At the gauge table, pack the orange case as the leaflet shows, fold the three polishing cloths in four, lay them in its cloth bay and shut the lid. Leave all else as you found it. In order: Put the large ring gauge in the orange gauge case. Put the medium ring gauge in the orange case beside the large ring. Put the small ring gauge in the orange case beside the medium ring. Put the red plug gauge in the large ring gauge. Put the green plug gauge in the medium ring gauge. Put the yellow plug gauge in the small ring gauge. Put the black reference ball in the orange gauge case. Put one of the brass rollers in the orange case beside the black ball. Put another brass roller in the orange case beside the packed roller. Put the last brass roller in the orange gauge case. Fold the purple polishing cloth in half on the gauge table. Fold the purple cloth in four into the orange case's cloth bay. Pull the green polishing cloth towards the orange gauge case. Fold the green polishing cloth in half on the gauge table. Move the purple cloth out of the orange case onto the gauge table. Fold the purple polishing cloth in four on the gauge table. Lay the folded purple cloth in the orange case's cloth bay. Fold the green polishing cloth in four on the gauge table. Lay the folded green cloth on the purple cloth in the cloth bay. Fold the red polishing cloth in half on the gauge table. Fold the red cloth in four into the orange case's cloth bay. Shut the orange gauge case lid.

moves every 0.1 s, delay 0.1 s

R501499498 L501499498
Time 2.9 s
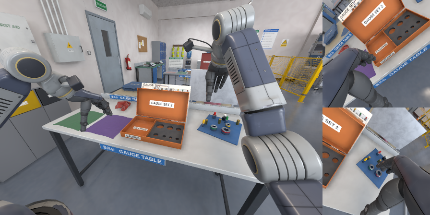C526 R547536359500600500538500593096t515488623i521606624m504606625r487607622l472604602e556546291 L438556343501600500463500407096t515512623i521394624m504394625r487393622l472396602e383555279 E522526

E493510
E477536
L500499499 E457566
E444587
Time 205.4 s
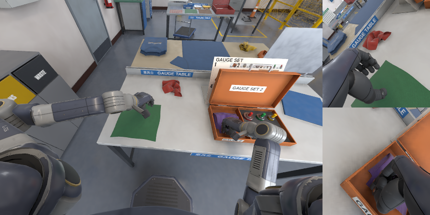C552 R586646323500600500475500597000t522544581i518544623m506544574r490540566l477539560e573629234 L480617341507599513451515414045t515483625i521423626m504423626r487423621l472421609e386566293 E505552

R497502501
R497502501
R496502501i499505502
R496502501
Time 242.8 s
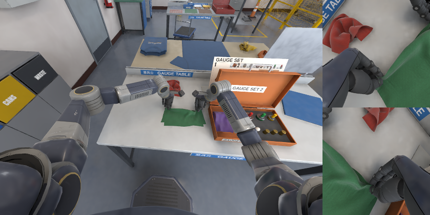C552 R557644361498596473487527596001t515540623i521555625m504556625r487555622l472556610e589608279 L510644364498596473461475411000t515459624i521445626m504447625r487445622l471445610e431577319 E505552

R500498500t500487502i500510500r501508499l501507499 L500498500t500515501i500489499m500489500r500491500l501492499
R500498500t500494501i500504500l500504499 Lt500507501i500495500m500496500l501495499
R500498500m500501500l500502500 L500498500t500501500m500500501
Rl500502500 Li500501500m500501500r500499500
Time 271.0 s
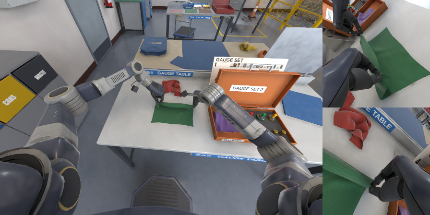C552 R548631358500600500513501599000t516538625i517551626m506545563r490543556l478542551e600599279 L493629362500600500402500518000t515453624i515440626m506455563r490457556l478458551e416574315 E505552

R498504487 L498506487
R499505487 L498506487
R499506488 L498506487
R499506488 L498507487
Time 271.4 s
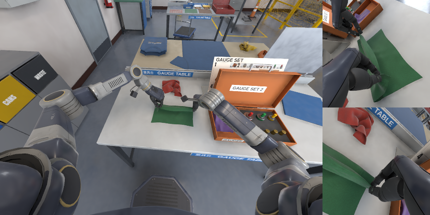C552 R547633352500600500513500599000t516538625i517551626m506545563r490543556l478542551e600602275 L492632357500600500402500518000t515453624i515440626m506455563r490457556l478458551e412576312 E505552

R498506488 L497507487e493503495
R498506488 L498507487e494501496
R499506489 L498506489
R499505491 L499505490
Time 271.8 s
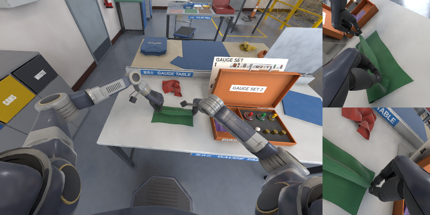C552 R546636347500600499513501599000t516538625i517551626m506545563r490543556l478542551e600605271 L491636352500600500402500518000t515453624i515440626m506455563r490457556l478458551e408577310 E505552

R499504493 L499504493
R499503495 L499503495
R500501497
hold
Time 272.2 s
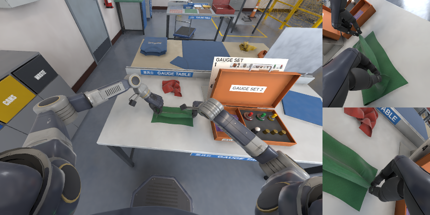C552 R546638345500600499513501599000t516538625i517551626m506545563r490543556l478542551e600606268 L491638349500600500402500518000t515453624i515440626m506455563r490457556l478458551e407579308 E505552

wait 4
R501500499 L499500499
hold
hold
hold
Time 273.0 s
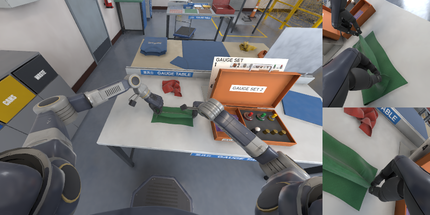C552 R546638345500600499513501599000t516538625i517551626m506545563r490543556l478542551e600607268 L491638349500600500402500518000t515453624i515440626m506455563r490457556l478458551e407579308 E505552

R500499497 L500499497500501500500
R500499495 L499499494500503500500
R499500493501500499500 L499500492500504500500
R499501491e502500496 L499501490500505500500
R499501490e503500495 L498501490501506500500
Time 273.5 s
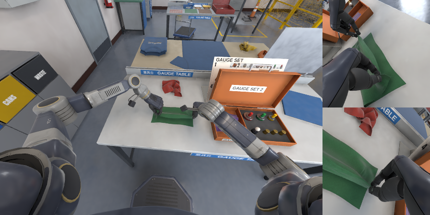C552 R546638343500600500513500599000t516538625i517551626m506545563r490543556l478542551e600607267 L491638347500600500402500521000t515453624i515440626m506455563r490457556l478458551e406579308 E505552

R499501491 L499501491501507500500
R499503491 L499502490500507501500
R499503492 L499503490499508500500
R500504493 L500505492500508500500
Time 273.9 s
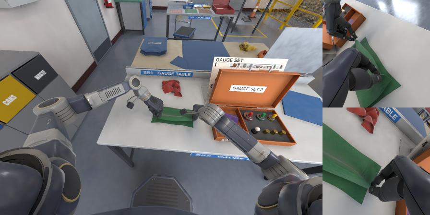C552 R546639340501600500513500599000t516538625i517551626m506545563r490543556l478542551e601608264 L490639343500600500405500531000t515453624i515440626m506455563r490457556l478458551e406580308 E505552

R500505494 L500506494500506500500
R500506496 L500506495500504500500
R500507497 L500507497500503500500
R500507498 L500508498e503500502
